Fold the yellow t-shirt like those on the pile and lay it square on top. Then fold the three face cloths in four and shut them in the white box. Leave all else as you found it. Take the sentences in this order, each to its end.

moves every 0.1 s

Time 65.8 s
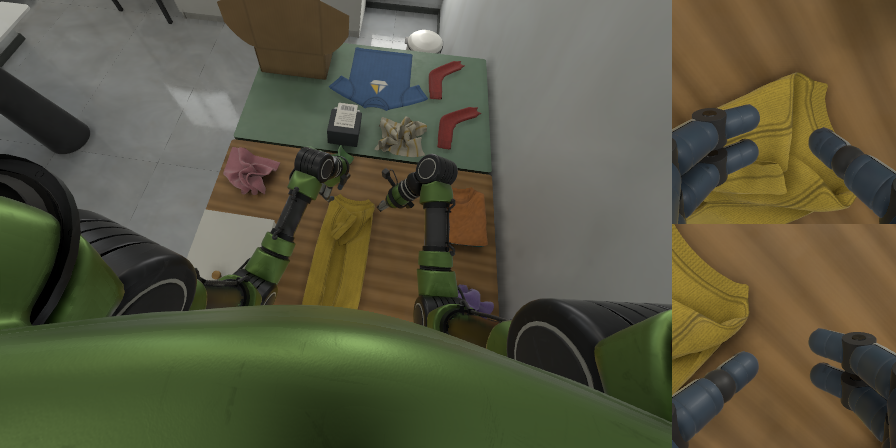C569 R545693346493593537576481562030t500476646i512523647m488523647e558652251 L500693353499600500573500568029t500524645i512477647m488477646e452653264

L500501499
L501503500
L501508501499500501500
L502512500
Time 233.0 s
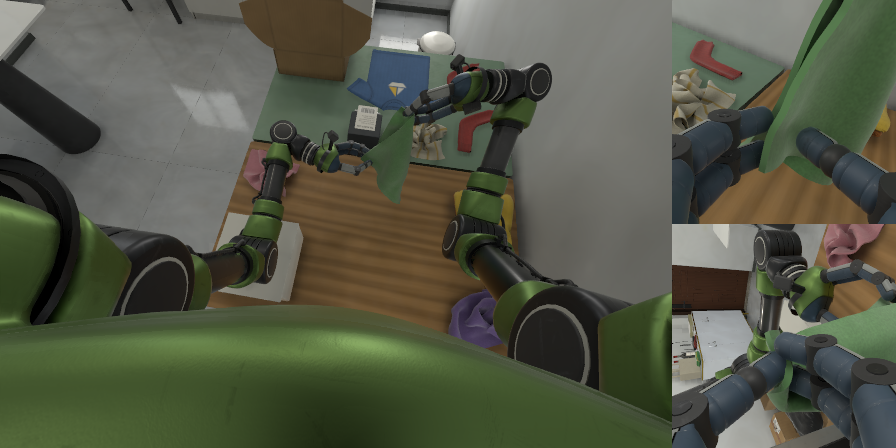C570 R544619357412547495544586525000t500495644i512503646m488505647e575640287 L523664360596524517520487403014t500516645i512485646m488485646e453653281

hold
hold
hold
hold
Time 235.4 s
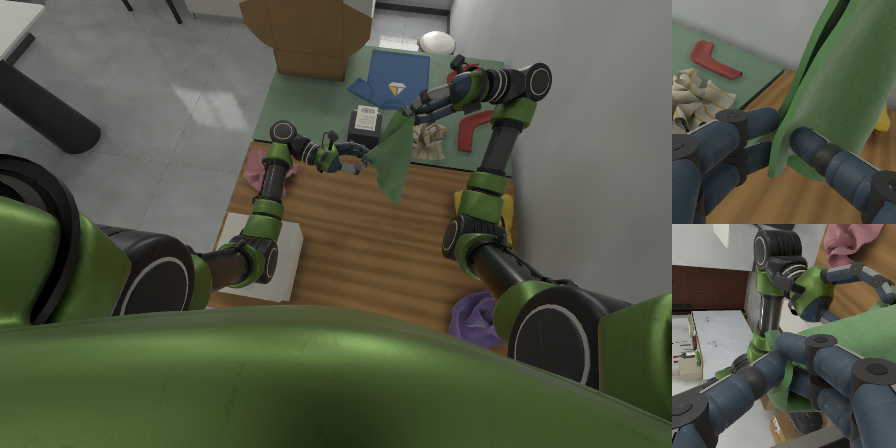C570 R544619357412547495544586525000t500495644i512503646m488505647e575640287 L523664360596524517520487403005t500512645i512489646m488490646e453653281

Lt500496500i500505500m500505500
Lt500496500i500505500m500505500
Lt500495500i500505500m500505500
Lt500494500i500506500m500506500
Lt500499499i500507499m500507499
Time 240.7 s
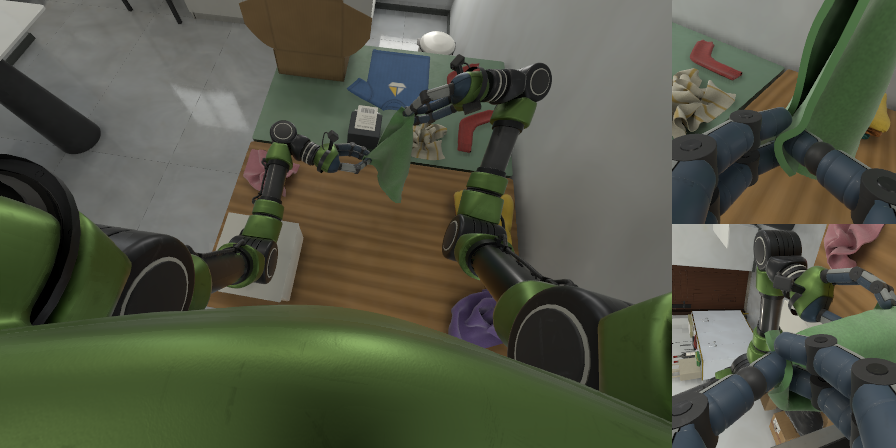C570 R543619357412547495544586525000t500495644i512503646m488505647e575640287 L523664360596524517520487403000t500507646i512496647m488496647e453653281

R502499498500502500500 L499499499501499501500
R504500498500505500500 L499498499502499502500
R507501497499507500500 L499497499503498503500
R509502497499511500500 L498496499504497504500
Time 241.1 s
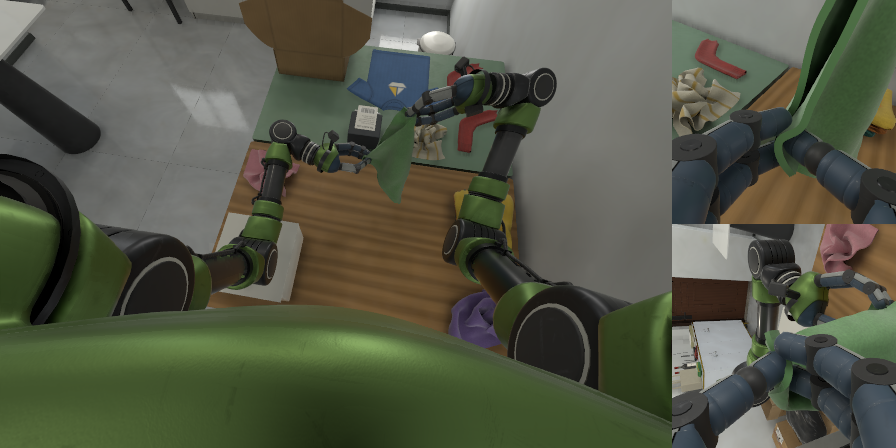C570 R545619356412547501546586521000t500495644i512503646m488505647e575641285 L523664360595526519522489403000t500507646i512496647m488496647e453653280

R511502496499513499500 L498495499505496505500
R513503496499515499500 L497495499506496506500
R514503496499515499500 L497494500506496506500
R513504496499516499500 L497494500506496507500
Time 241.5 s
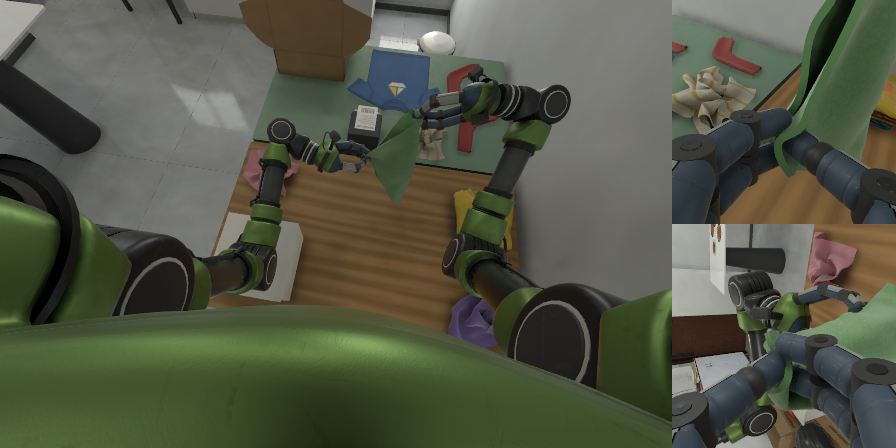C570 R550621356414548516550586512000t500495644i512503646m488505647e576645278 L522662360591532526528498404000t500507645i512496647m488496647e453654278

R513505496499516499500 L497493500506496507500
R513505496499516500500 L497493500506496506500
R513506496499516500500 L497492500506495506500t500468479
R513506497499515499500 L497492500506495506500
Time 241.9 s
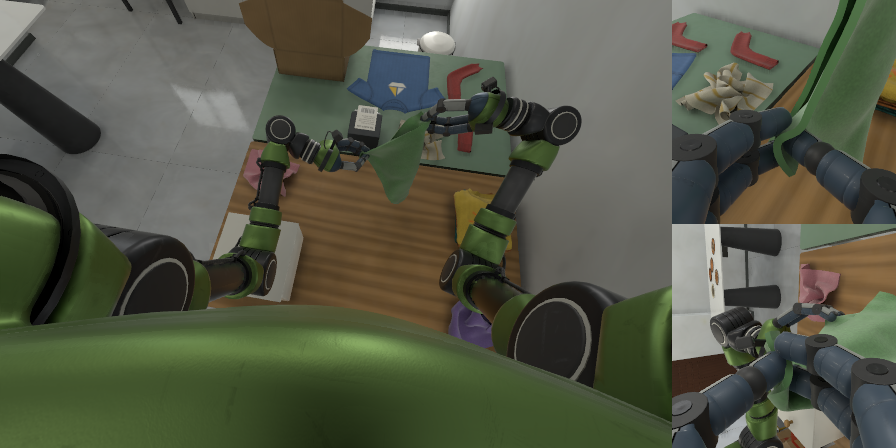C570 R555623355419549532551586500000t500495644i512503646m488505647e575649270 L521660361587537533533507406000t500507645i512496647m488496647e452654275

R513506497498515499500 L497491500506496506500
R512507497498516499500 L497491499506496506500
R512508496499516499500 L497490500506496506500
R512508496499516499500 L498490499506496506500
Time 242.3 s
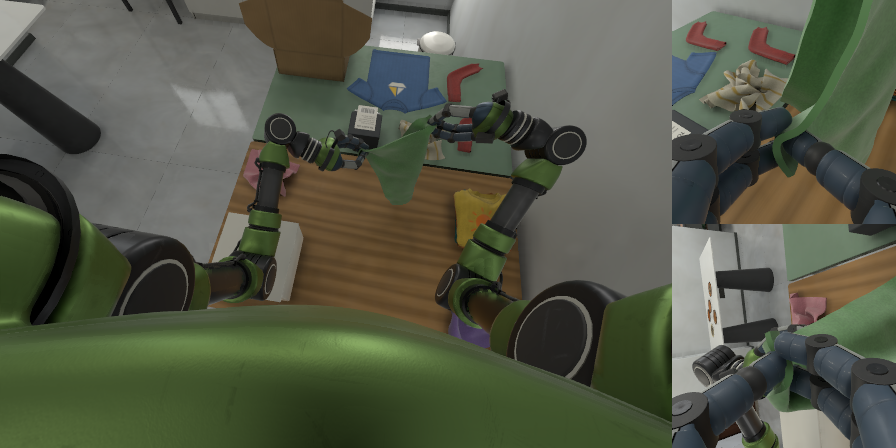C570 R560626355427550545552585489000t500495644i512503646m488505647e572652262 L520657361582540540536516408000t500507645i512496647m488496647e452655273

R511508496499516499500 L498489499506496506500
R511509497499516499500 L498489499505496506500
R511509497499516499500 L499489500505495507500
R510510497499515499500 L499489500506495507500
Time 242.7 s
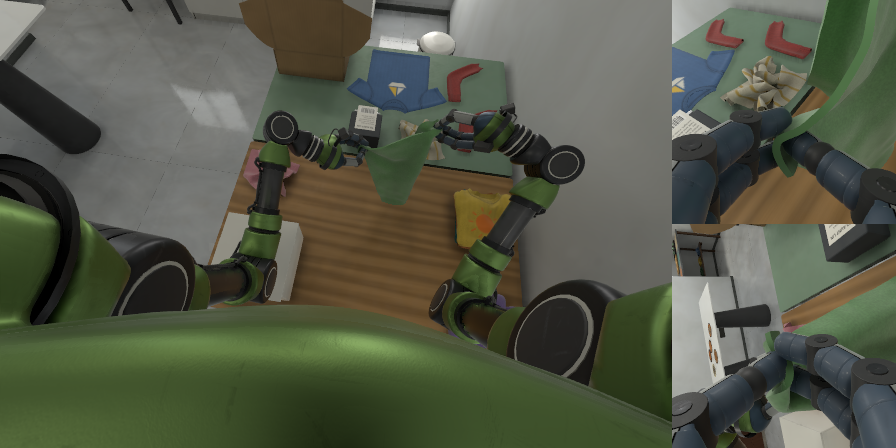C570 R564629355437552558549584478000t500495644i512503646m488505647e569655254 L520654361577544547540525412000t500507645i512496647m488496647e453655272

R510510497499515499500 L500488500506496506500
R509510497499516499500 L500488499506496506500
R509509497499516499500 L501488499506496506500
R508509497498516499500 L501488499506496506500
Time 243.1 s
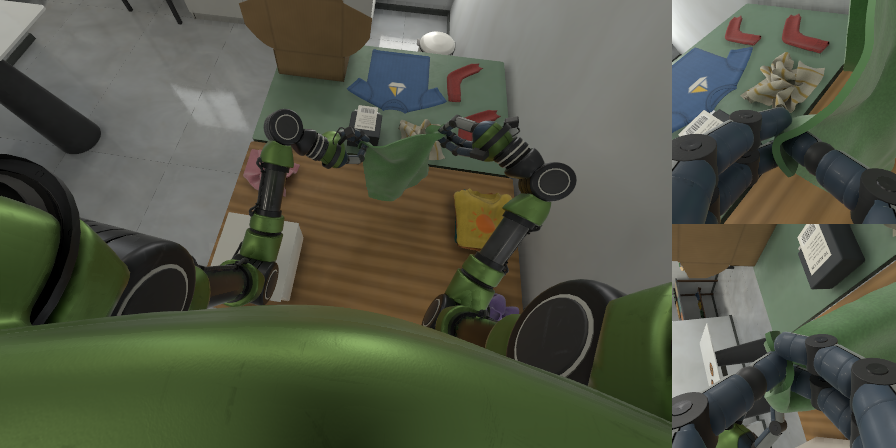C570 R568633354450554568545583468000t500495644i512503646m488505647e564656246 L520650362571546554541535416000t500507645i512496647m488496647e453655271

R507510498498516500500 L501488499506496506500
R507510498499516500500 L502489499506495506500
R506510498499516499500 L503489499506495506500
R506509498499515499500 L503489499506496506500
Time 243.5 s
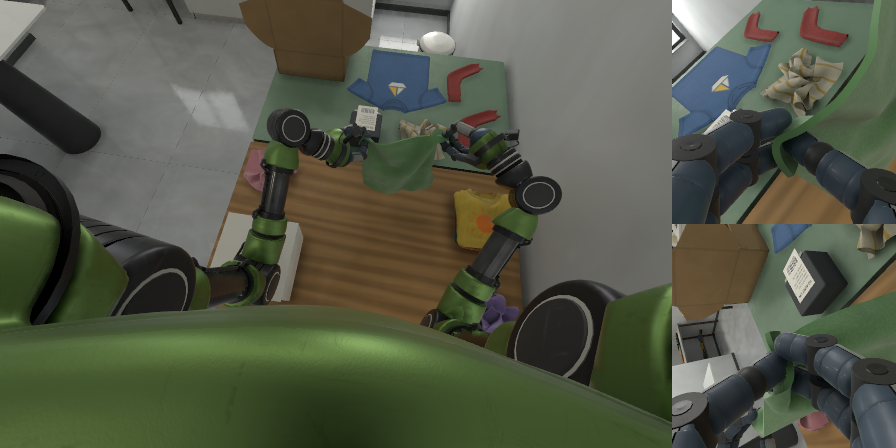C570 R571637354464555575538582458000t500495644i512503646m488505647e559657238 L521646362564547561543544421000t500507645i512496647m488496647e454655270

R505508498499515499500 L504489498506496506500
R505509498499516499500 L504489499506496507500
R505508498499516499500 L504489498506496506500
R504507498499514499500 L504490499505496505500
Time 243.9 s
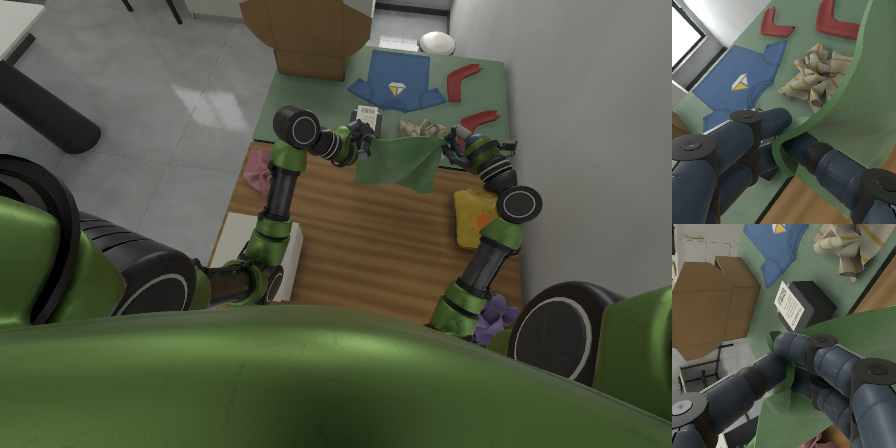C570 R573640354479557580530581450000t500496644i512503646m488505647e555657231 L522643362557547567543552427000t500507645i512496647m488496647e456655271

R503505499499511499500 L503492498504497504500
R502503499500508499500 L502495499503498503500
R501503499500505500500 L501497499502499502500
R500501499500503500500 L501498499501499501500
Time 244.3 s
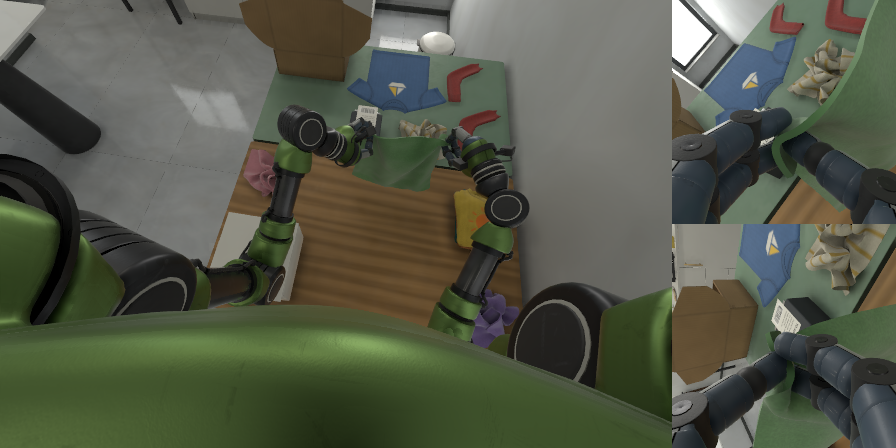C570 R574641354486557581526581447000t500496644i512503646m488505647e554657227 L523641362554547570543556429000t500507645i512496647m488496647e457655271

L500498499
hold
hold
hold
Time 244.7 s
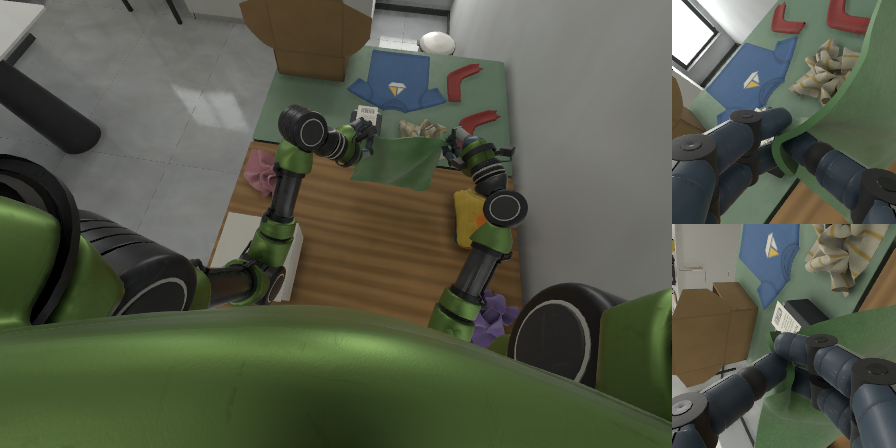C570 R574641354487557581526581447000t500496644i512503646m488505647e554657227 L523641362553547570543556430000t500507645i512496647m488496647e457655271

hold
R499500499
hold
hold
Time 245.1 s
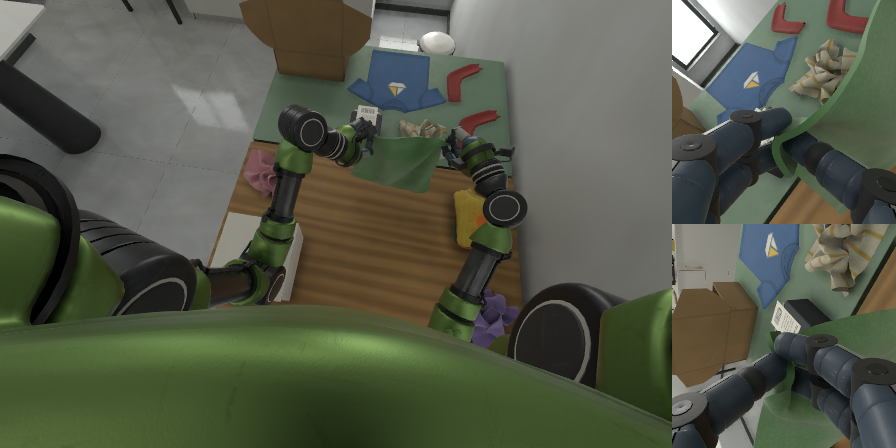C570 R574642354487557581526581447000t500496644i512503646m488505647e554657227 L523641362553547570543556430000t500507645i512496647m488496647e457655271

hold
hold
hold
hold
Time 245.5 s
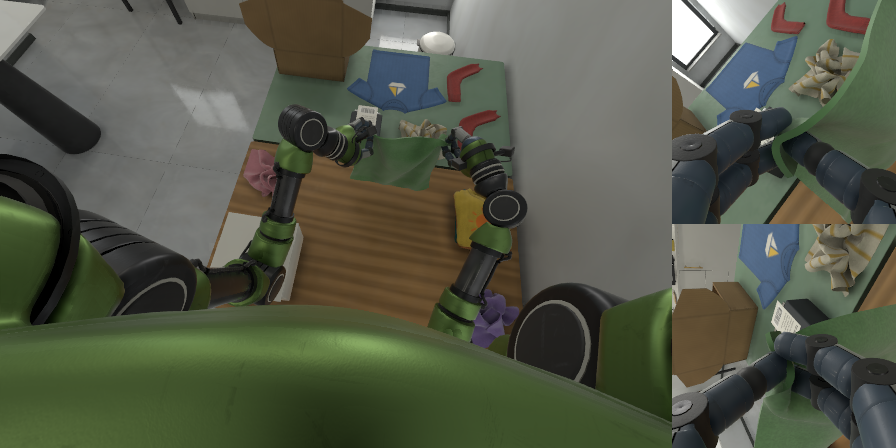C570 R574642354487557581526581447000t500496644i512503646m488505647e554657227 L523641362553547570543556430000t500507645i512496647m488496647e457655271

hold
hold
hold
hold
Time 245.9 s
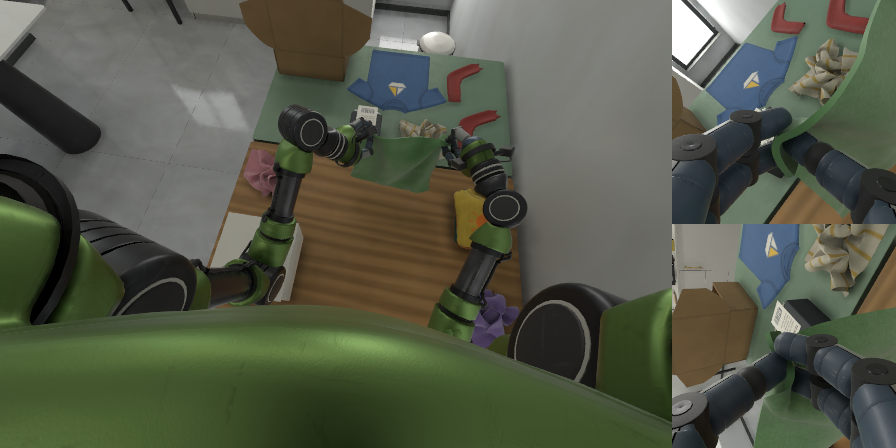C570 R574642354487557581526581447000t500496644i512503646m488505647e554657227 L523641362553547570543556430000t500507645i512496647m488496647e457655271

hold
hold
hold
hold
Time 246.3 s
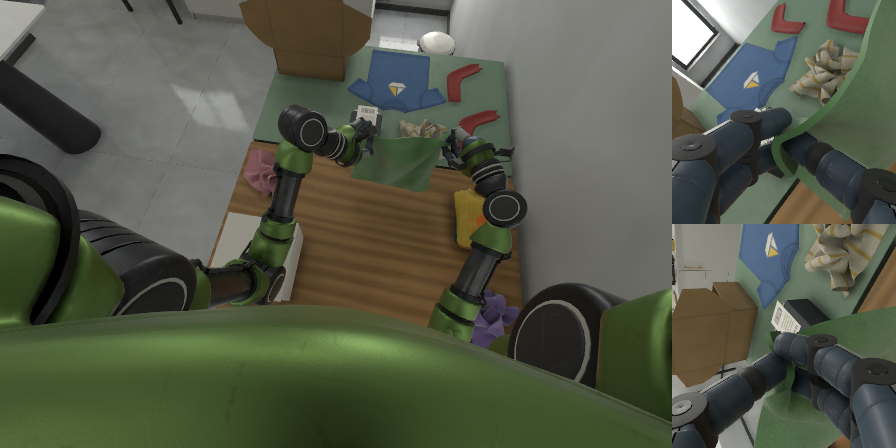C570 R574642354487557581526581447000t500496644i512503646m488505647e554657227 L523641362553547570543556430000t500507645i512496647m488496647e457655271

hold
hold
hold
hold
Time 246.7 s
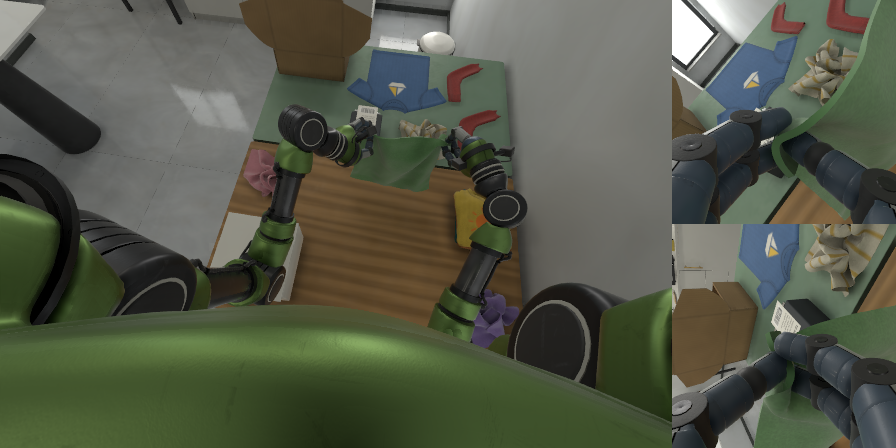C570 R574642354487557581526581447000t500496644i512503646m488505647e554657227 L523641362553547570543556430000t500507645i512496647m488496647e457655271

hold
hold
hold
hold
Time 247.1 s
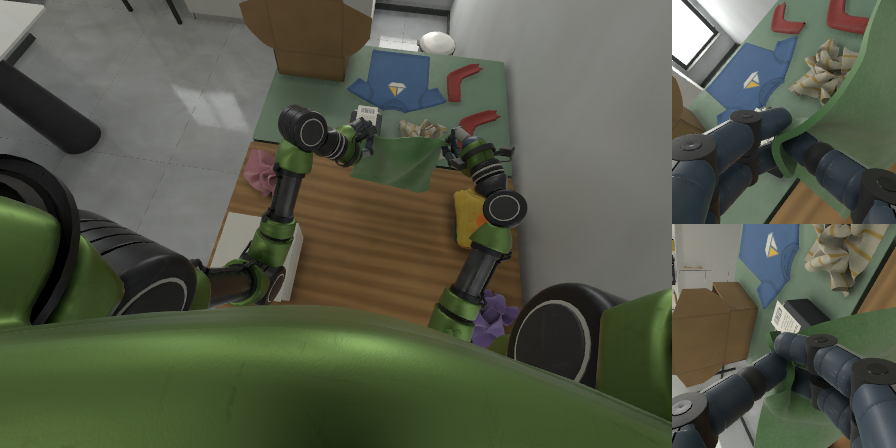C570 R574642354487557581526581447000t500496644i512503646m488505647e554657227 L523641362553547570543556430000t500507645i512496647m488496647e457655271

hold
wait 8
L499499499
R500499499 L498499499501500501500
R502498498499501501500 L496498499
